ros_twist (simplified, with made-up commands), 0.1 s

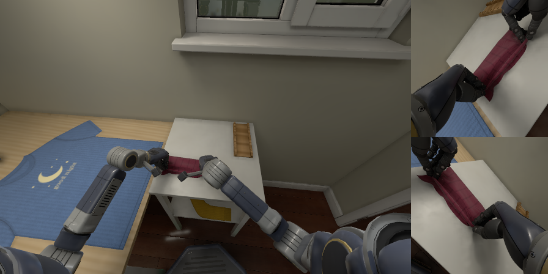R 436 -23 817, 1 0 -100, 99 11 1, 0, tips 19 41 125, 27 51 126, 7 46 125, -10 43 56, -22 42 51. L 482 160 817, 1 0 -100, -83 56 -1, 0, tips 15 -42 125, 23 -52 126, 5 -49 126, -13 -47 122, -28 -49 109. Base. Camera 110 -5 1423, 67 -4 -74, -6 -100 0

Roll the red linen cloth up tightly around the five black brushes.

right_twist: {linear: {x: 0.000, y: 0.000, z: 0.000}, angular: {x: 0.00, y: 0.00, z: 0.00}}
right_gripper: {position: 0.000}
right_thumb: {thumb_x: 0.000, thumb_y: 0.000, thumb_z: 0.000}
right_index: {index_x: 0.000, index_y: 0.000, index_z: 0.000}
right_middle: {middle_x: 0.000, middle_y: 0.000, middle_z: 0.000}
right_ring: {ring_x: 0.000, ring_y: 0.000, ring_z: 0.000}
right_little: {little_x: 0.000, little_y: 0.000, little_z: 0.000}
left_twist: {linear: {x: 0.000, y: 0.000, z: 0.000}, angular: {x: 0.00, y: 0.00, z: 0.00}}
left_gripper: {position: 0.000}
left_thumb: {thumb_x: 0.000, thumb_y: 0.000, thumb_z: 0.000}
left_index: {index_x: 0.000, index_y: 0.000, index_z: 0.000}
left_middle: {middle_x: 0.000, middle_y: 0.000, middle_z: 0.000}
left_ring: {ring_x: 0.000, ring_y: 0.000, ring_z: 0.000}
left_little: {little_x: 0.000, little_y: 0.000, little_z: 0.000}
cmd_vel: {linear: {x: 0.000, y: 0.000}, angular: {z: 0.00}}
